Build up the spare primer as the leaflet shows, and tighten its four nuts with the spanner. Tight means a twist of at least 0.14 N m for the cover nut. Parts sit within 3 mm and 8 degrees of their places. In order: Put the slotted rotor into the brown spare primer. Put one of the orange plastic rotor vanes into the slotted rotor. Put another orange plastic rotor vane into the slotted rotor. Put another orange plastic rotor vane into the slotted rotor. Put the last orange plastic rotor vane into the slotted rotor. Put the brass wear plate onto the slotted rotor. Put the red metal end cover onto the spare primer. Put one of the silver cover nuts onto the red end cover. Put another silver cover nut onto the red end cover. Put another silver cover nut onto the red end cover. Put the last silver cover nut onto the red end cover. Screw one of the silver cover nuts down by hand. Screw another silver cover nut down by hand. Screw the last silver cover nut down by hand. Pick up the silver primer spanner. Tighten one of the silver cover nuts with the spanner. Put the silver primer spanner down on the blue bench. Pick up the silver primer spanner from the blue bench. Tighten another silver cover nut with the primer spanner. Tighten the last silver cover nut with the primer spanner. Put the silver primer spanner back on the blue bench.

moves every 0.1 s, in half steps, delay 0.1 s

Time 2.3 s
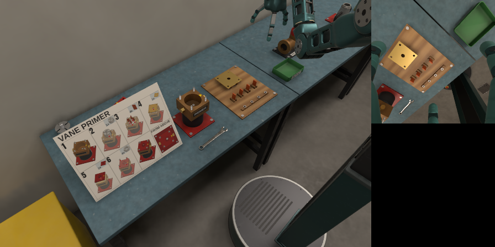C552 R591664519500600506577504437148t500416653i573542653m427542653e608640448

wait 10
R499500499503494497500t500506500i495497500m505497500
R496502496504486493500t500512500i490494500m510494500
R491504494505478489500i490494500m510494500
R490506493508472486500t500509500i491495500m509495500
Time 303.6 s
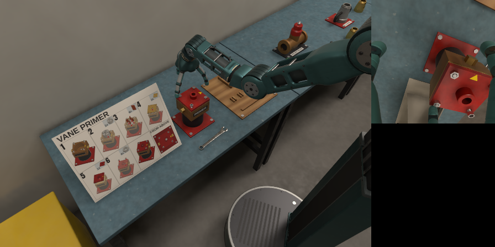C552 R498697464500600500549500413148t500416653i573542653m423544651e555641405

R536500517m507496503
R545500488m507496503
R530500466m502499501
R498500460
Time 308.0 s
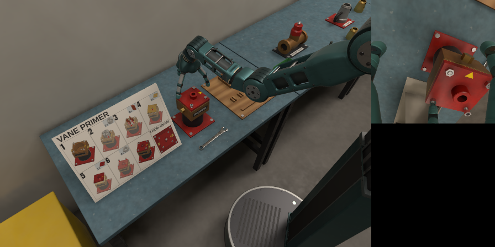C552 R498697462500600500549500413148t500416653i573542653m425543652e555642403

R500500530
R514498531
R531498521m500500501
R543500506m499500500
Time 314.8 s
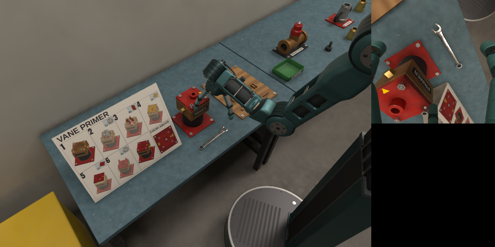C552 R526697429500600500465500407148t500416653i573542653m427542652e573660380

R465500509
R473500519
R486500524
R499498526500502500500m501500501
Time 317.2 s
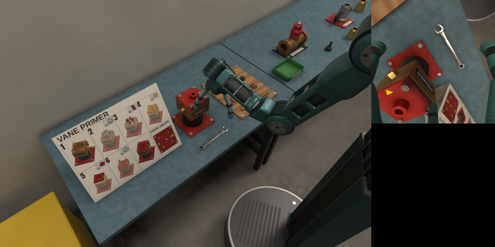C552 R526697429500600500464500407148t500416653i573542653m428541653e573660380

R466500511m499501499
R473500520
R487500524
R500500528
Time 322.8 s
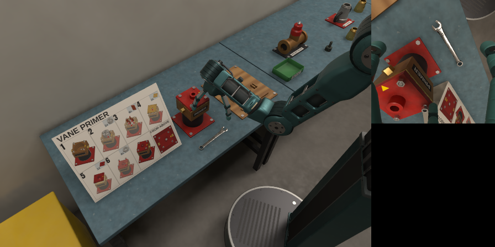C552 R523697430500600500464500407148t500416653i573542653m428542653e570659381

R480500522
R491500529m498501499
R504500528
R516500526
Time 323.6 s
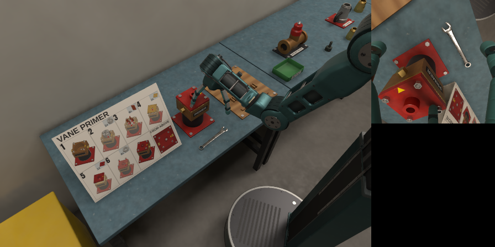C552 R527697435500600500464500407148t500416653i573542653m427542652e572659382

R493500458m501499500
R471500479m499501500
R464500500m498501499
R469500515
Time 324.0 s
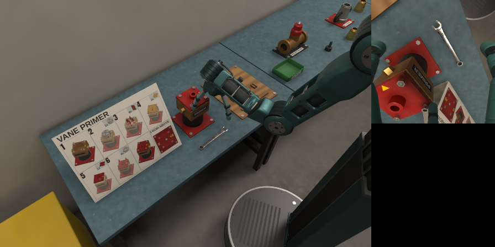C552 R523697429500600500464500407148t500416653i573542653m427542653e570659381

R482500521
R491498529
R504500528
R516500526
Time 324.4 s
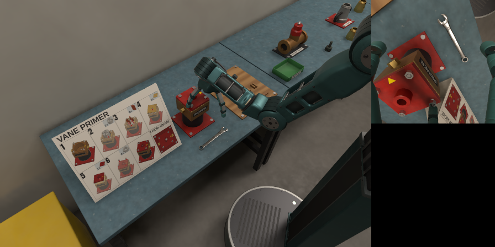C552 R520697435500600500465500406148t500416653i573542653m424544651e568657384

R530502517m504498502
R539500503m505497502
R535500481m505497503
R518500457m503498501
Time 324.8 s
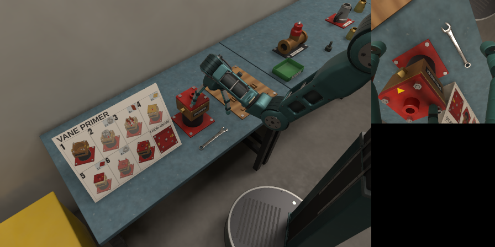C552 R527697435500600500464500407148t500416653i573542653m428542653e572659382

R493500458m499500500
R471500479
R462500501
R468500516
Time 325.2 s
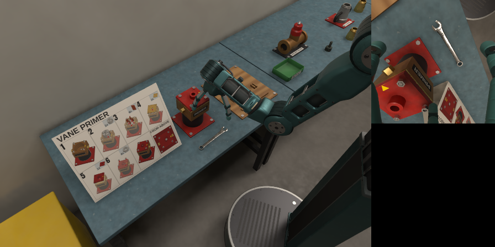C552 R523697429500600500464500407148t500416653i573542653m427542653e570659381

R482500521
R493498528
R506500528
R515500524m503498501
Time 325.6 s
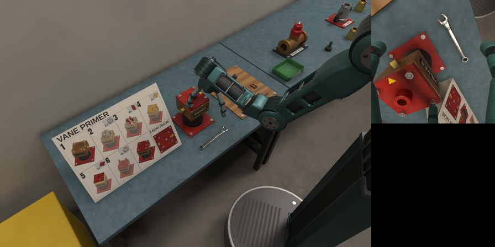C552 R520697434500600500465500406148t500416653i573542653m423544651e568657384

R529502515m505497502
R539500503
R536500482m506496503
R519500459
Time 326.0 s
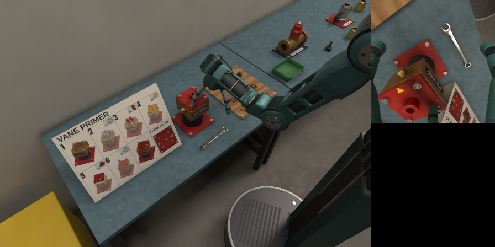C552 R527697435500600500464500407148t500416653i573542653m428542653e572659382

R493500458m499500500
R470500477
R464500500
R469500515
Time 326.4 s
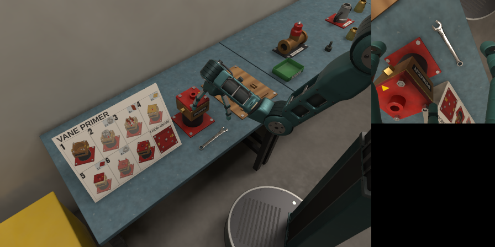C552 R523697429500600500464500407148t500416653i573542653m427542653e571659381

R480500522
R491498527
R504500528
R516500526
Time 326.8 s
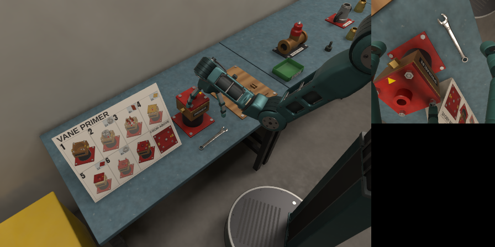C552 R520697434500600500465500406148t500416653i573542653m424544651e568657384

R530500517m504498502
R541500502m505497502
R535502481m506497502
R517500460
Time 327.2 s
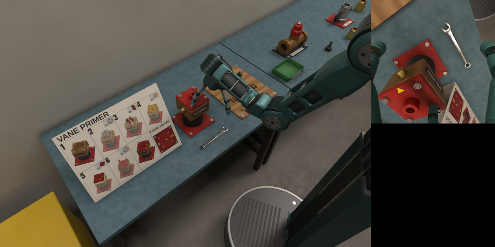C552 R527697435500600500464500407148t500416653i573542653m428542653e572659382

R493500458m500500499
R471500479
R464500500m498501500
R468500516
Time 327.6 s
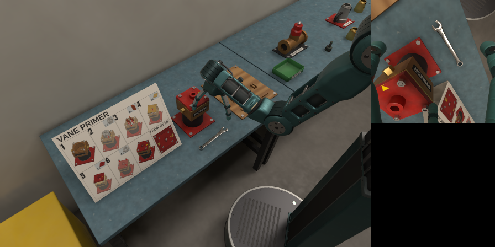C552 R523697429500600500464500407148t500416653i573542653m428542652e570659381

R480500522
R493498526
R505500526
R516500526
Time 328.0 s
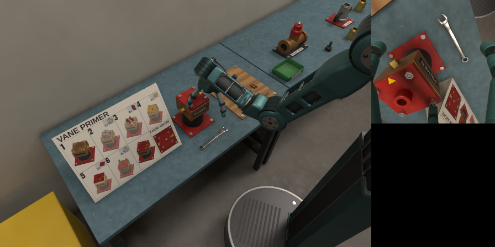C552 R520697435500600500465500406148t500416653i573542653m423544651e568657383

R530500517m504497502
R542500504m506497502
R536500482
R518502457
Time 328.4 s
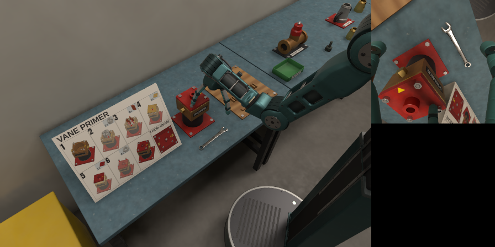C552 R527697434500600500464500407148t500416653i573542653m428541653e572659382

R503500456m499500500
R498500477
hold
hold
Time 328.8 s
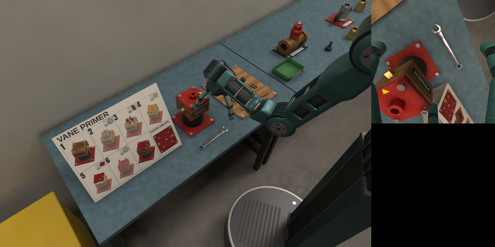C552 R527697429500600500464500407148t500416653i573542653m427542653e574660379

hold
hold
R483500500
R465502502
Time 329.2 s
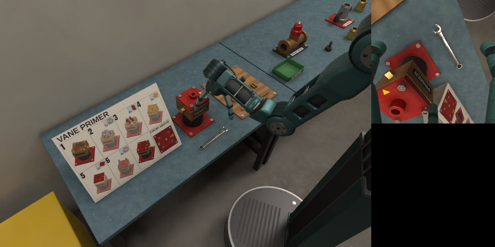C552 R526697429500600500464500407148t500416653i573542653m427542653e573660380

R463502509
R472500517
R486500524
R498500530m499501499
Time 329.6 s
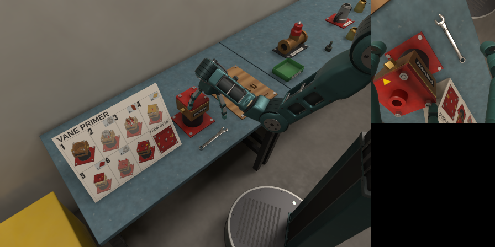C552 R520697432500600500465500406148t500416653i573542653m425543652e568657383

R510500528
R523500521m503498501
R535500508m504498502
R540500492m505497502
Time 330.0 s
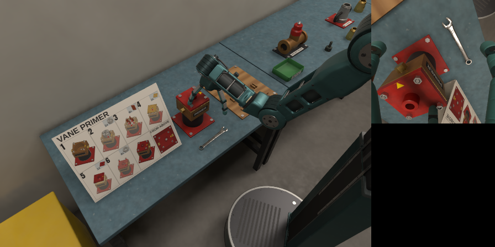C552 R524697437500600500464500407148t500416653i573542653m425543651e570658384

R527500469
R505500456m501499501
R481500466m499500500
R466500489
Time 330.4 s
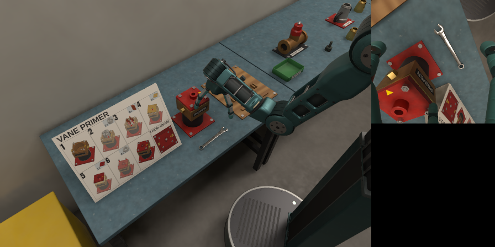C552 R526697429500600500464500407148t500416653i573542653m428542653e573660380

R465500509
R473500519
R486500524
R498500529
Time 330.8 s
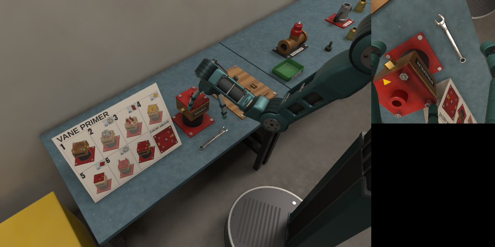C552 R520697432500600500465500406148t500416653i573542653m425543652e568657383

R512500527
R523500521
R536500510m505497502
R540500494
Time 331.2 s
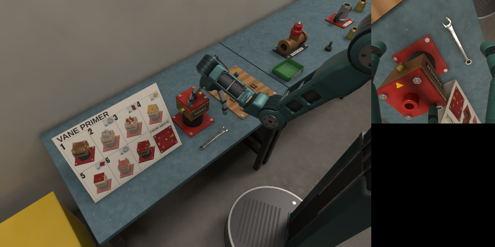C552 R525697436500600500464500407148t500416653i573542653m426543652e570658384

R529500468m506497503
R507500455m501499501
R481500466m499500500
R464500490
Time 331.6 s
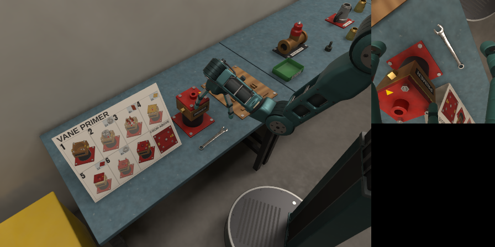C552 R526697429500600500464500407148t500416653i573542653m428541653e573660380

R465500509
R475500520
R488500526
R500500528
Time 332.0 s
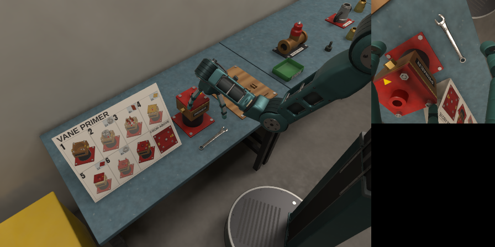C552 R520697432500600500465500406148t500416653i573542653m425543652e568657383

R510500526
R521500522m504498501
R536500510m505497502
R540500494m505497502
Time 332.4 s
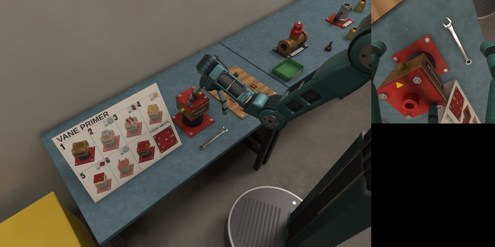C552 R523697437500600500464500407148t500416653i573542653m425543651e570658384

R529500470m505497502
R507500455m501499501
R483500466
R466500489m498501500
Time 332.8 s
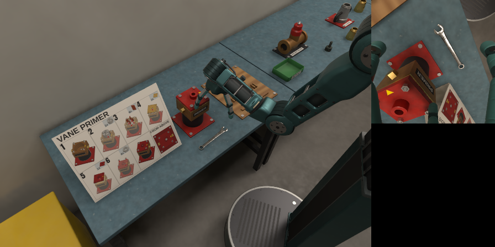C552 R526697429500600500464500407148t500416653i573542653m428542653e573660380

R465500509
R473500519
R486500526
R500500528
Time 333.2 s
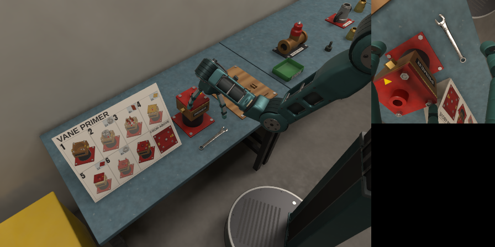C552 R520697432500600500465500406148t500416653i573542653m424544652e568657383

R512500526m503498501
R522500520m504498501
R533500509m505497502
R540500492m505497502
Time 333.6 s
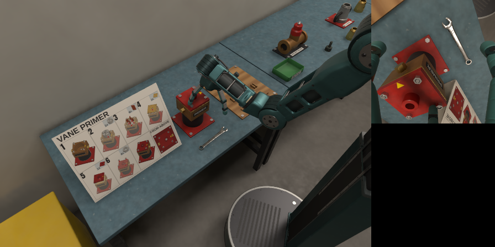C552 R524697437500600500464500407148t500416653i573542653m426543652e570658384

R527502469m504498501
R507500455m501500500
R481500466m499501500
R464500490
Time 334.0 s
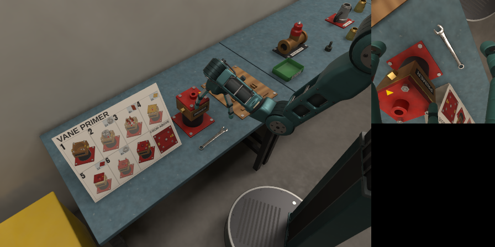C552 R526697429500600500464500407148t500416653i573542653m428541653e573660380

R465500509
R473500519
R486500526
R498500530m499501499
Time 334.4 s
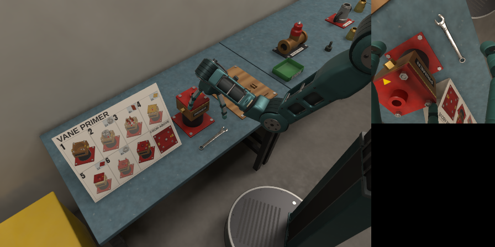C552 R520697433500600500465500406148t500416653i573542653m424544652e568657383

R510500528
R521500522m504498501
R535500508m505497502
R540500494m505497502
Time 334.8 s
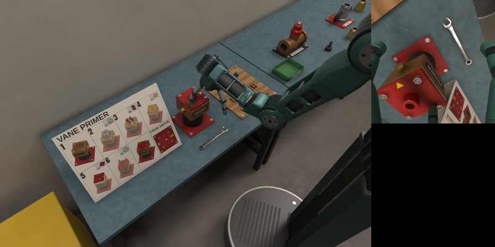C552 R524697437500600500464500407148t500416653i573542653m425543651e570658384

R527500469
R504500454m500500501
R481500466m499501500
R464500490
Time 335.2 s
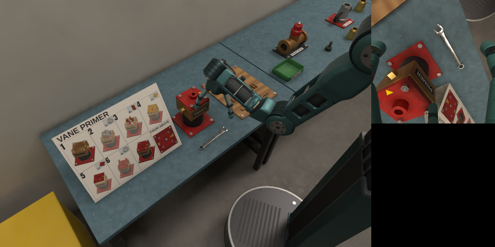C552 R526697429500600500464500407148t500416653i573542653m427542653e573660380

R465500509
R473500519
R487500524
R500500528
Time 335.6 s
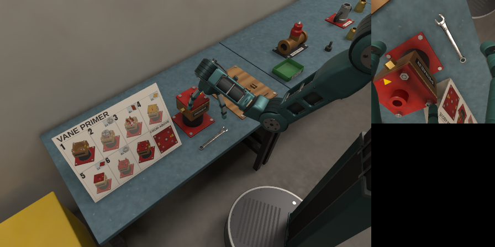C552 R520697433500600500465500406148t500416653i573542653m424544651e568657383

R512500526
R520500520m504498502
R535500508m505497502
R540500494m506497502
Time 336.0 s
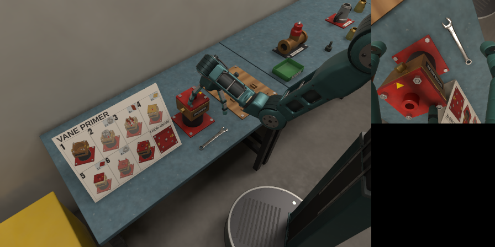C552 R524697437500600500464500407148t500416653i573542653m424544651e570658384

R527500469
R509500454m501499501
R500500466m499501500
R498500488
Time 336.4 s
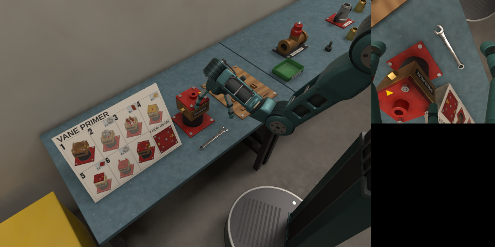C552 R527697429500600500464500407148t500416653i573542653m428542653e574660379

hold
hold
hold
hold
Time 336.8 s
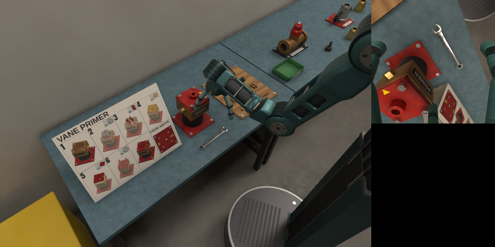C552 R527697430500600500464500407148t500416653i573542653m427542653e574660379

R482500498
R466500500
R465500509
R473500519
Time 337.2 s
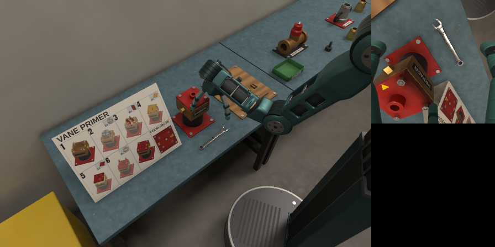C552 R522697430500600500465500406148t500416653i573542653m428541653e570658381

R486500524
R497500531m499501499
R510500528
R523500521
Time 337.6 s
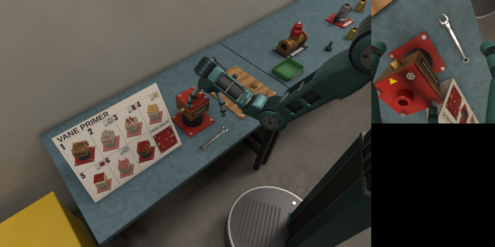C552 R520697435500600500465500406148t500416653i573542653m424544651e568657384

R535502508m504498502
R540500494
R527500469m504497502
R504500454m502499501
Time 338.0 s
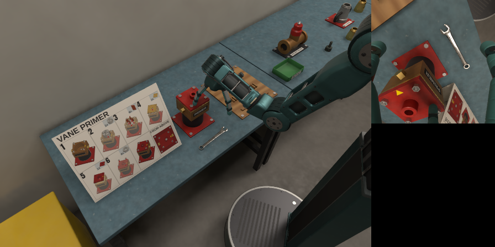C552 R527697434500600500464500407148t500416653i573542653m427542653e573659382

R479500467m501500500
R464500490m499501500
R465500509
R475500520
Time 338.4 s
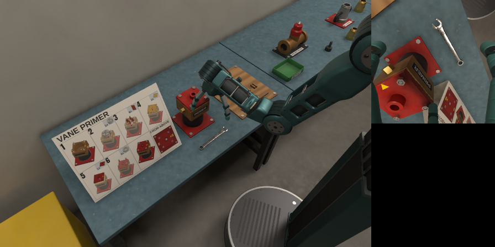C552 R522697430500600500464500407148t500416653i573542653m427542653e570658381

R487500524
R498500529
R510500526
R521500522m504498501
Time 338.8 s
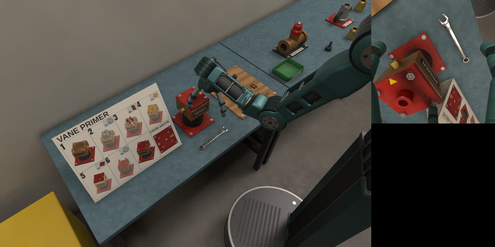C552 R521697435500600500465500407148t500416653i573542653m423544651e568657384

R536500510m505497502
R540500494m506496502
R527500469
R507500455m501499500
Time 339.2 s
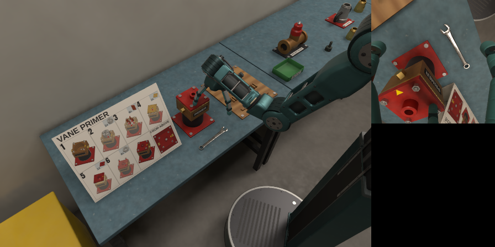C552 R527697432500600500464500407148t500416653i573542653m429541653e573659382

R481500466
R464500490m498501500
R465500509
R473500519
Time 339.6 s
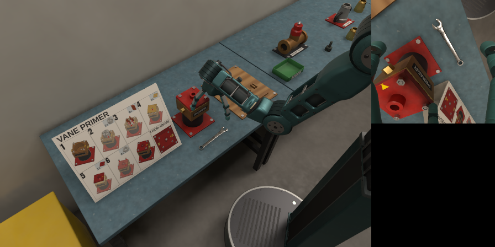C552 R521697430500600500465500406148t500416653i573542653m427542653e570658381

R487500524
R498500529
R510500528
R521500522m504498501
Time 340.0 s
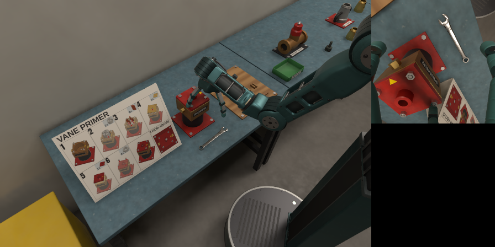C552 R520697435500600500465500406148t500416653i573542653m423544651e568657384

R536502510m505497502
R540500494m505497502
R529500468m505497502
R507500455
